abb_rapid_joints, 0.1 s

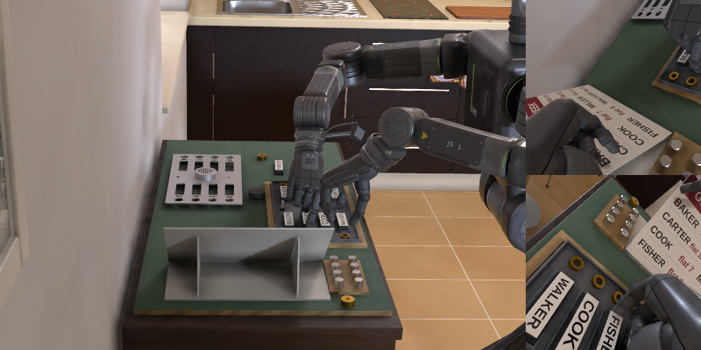R joints 83 20 -93 94 84 -50 -19, 443 63 42, 11 -5 -99, 1 100 -5, 42, tips 15 8 124, 15 84 125, 6 45 63, -10 43 56, -22 42 51. L joints 95 84 -90 127 78 -57 22, 402 301 145, 0 0 -100, -91 41 0, 14, tips 15 -26 124, 15 -68 125, 7 -43 74, -10 -40 66, -21 -39 59. Torso joints 282. Base. Camera 607 1761 804, -4 -93 -37, -100 3 3
T_ROB_R: MoveAbsJ [83.0,20.2,-93.0,93.9,84.5,-49.7,-18.8], vmax, fine, tool0;
T_ROB_R: g_MoveTo 41.8;
T_ROB_R: Set_thumb [15.3,8.0,124.2];
T_ROB_R: Set_index [15.2,84.2,125.3];
T_ROB_R: Set_middle [6.5,45.4,62.7];
T_ROB_R: Set_ring [-10.0,43.4,55.6];
T_ROB_R: Set_little [-22.0,42.1,50.9];
T_ROB_L: MoveAbsJ [95.1,84.2,-90.1,127.3,77.9,-56.9,22.4], vmax, fine, tool0;
T_ROB_L: g_MoveTo 14.4;
T_ROB_L: Set_thumb [14.9,-26.3,123.8];
T_ROB_L: Set_index [15.4,-68.1,125.4];
T_ROB_L: Set_middle [6.5,-43.3,74.3];
T_ROB_L: Set_ring [-9.8,-40.4,66.0];
T_ROB_L: Set_little [-21.3,-39.2,59.4];
Set_torso [281.7];
Set_base [0.0,0.0,0.0];

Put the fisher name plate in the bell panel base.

T_ROB_R: MoveAbsJ [81.7,20.3,-91.8,92.2,88.2,-49.9,-22.2], vmax, fine, tool0;
T_ROB_R: g_MoveTo 26.7;
T_ROB_R: Set_thumb [15.8,18.9,124.0];
T_ROB_R: Set_index [16.0,73.2,124.6];
T_ROB_R: Set_middle [6.5,45.0,62.9];
T_ROB_R: Set_ring [-10.2,42.9,55.8];
T_ROB_R: Set_little [-21.3,41.3,51.6];
T_ROB_L: g_MoveTo 14.7;
T_ROB_L: Set_thumb [15.0,-26.7,123.8];
T_ROB_L: Set_index [15.3,-68.3,125.3];
T_ROB_L: Set_middle [6.5,-43.4,74.0];
T_ROB_L: Set_ring [-9.8,-40.4,65.8];
T_ROB_L: Set_little [-20.7,-39.1,58.8];
Set_base [0.1,0.0,0.0];
